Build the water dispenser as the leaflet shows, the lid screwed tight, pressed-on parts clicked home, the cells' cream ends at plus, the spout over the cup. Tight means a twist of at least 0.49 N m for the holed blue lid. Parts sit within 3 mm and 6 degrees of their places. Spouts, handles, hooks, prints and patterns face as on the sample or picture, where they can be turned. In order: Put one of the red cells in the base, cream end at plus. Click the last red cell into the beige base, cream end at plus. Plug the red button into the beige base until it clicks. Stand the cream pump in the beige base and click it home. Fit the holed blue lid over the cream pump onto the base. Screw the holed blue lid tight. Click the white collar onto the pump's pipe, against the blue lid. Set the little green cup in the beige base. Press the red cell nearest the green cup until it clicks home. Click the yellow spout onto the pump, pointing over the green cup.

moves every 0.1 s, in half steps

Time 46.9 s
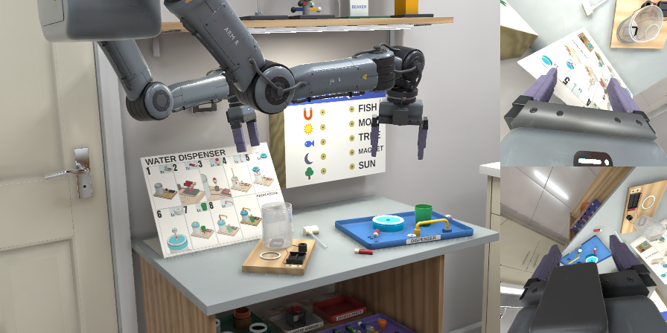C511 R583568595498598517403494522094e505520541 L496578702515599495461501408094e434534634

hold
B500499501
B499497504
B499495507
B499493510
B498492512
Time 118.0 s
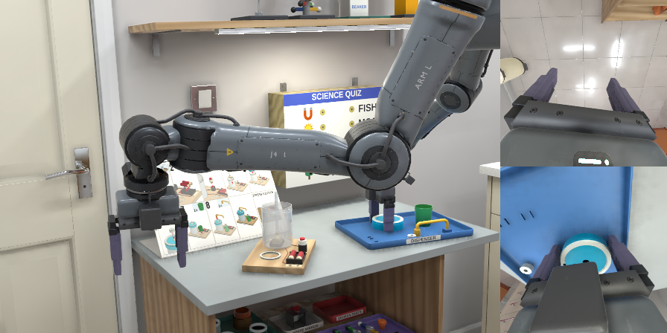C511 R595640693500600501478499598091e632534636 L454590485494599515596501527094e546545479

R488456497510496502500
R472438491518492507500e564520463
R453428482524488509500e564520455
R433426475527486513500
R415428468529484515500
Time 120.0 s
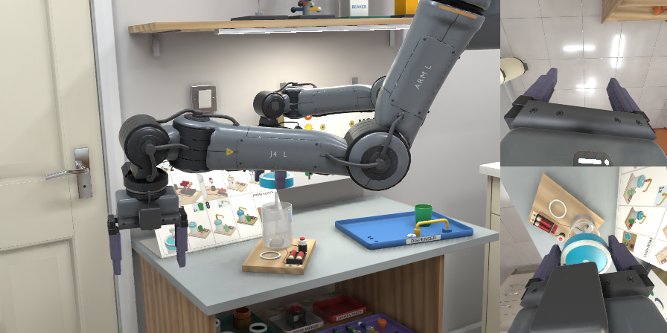C511 R509595650498600501448498585091e587533616 L454590485494599515596502527094e546545479

R496512496496502496500
hold
R500500500500500500500
R500500500
R500502500
R500508502
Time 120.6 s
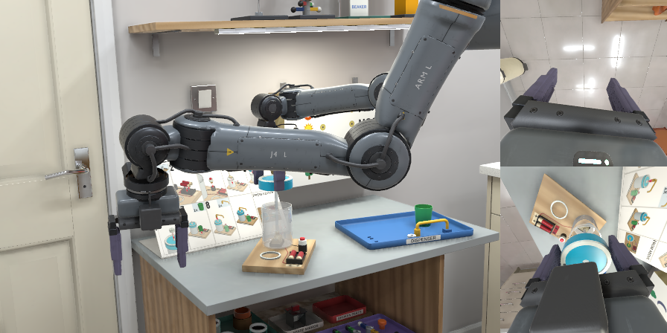C511 R509597650499600500448500586091e585532617 L454590485494599515596501527094e546545479

R500514502
R500524500
R500534500
R502534500
R500530502
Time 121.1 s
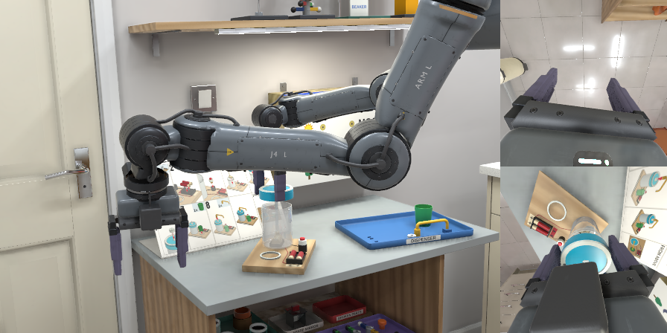C511 R509605650500600500448500586091e586531619 L454590485494599515596501527094e546545479

R498528500
R498526500
R500526500
R502526500
R504526498
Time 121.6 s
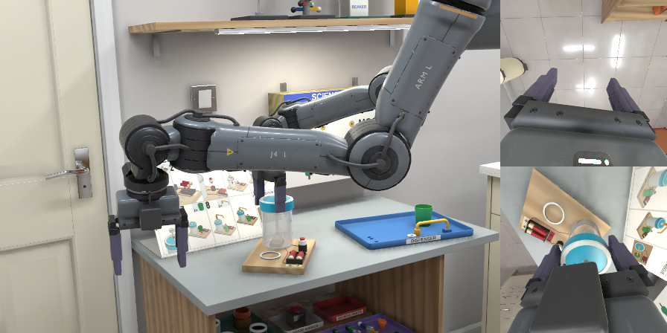C511 R509612650499600500448500585091e585530620 L454590485494599515596501527094e546545479

R504522498
R504516498
R504516496500502500500
R504518498500510500500
R502518500500520500500
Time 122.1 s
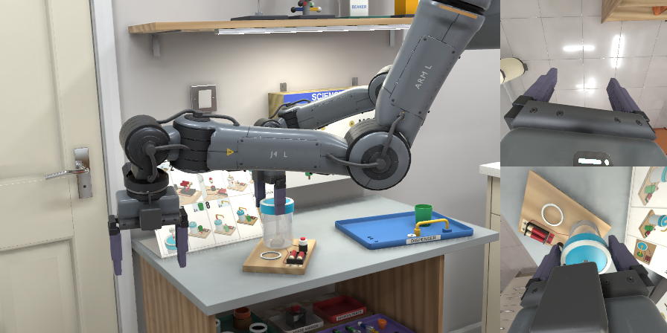C511 R509613650500600500453500588091e585530620 L454590485494599515596501527094e546545479

R502518504500540500500
R502518506500560500500
R502518510500578500500
R503518512500590500500
R507518514500594500500
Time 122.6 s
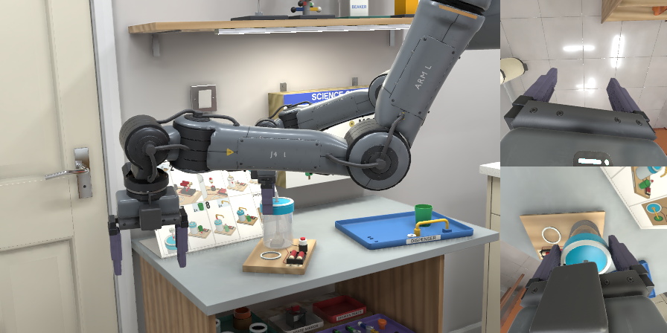C511 R509613654500600500519500598091e585532617 L454590485494599515596501527094e546545479

R511518513500596500500
R514518511500596500500
R516518511500596500500
R518518507500596500500
R520518505500598500500
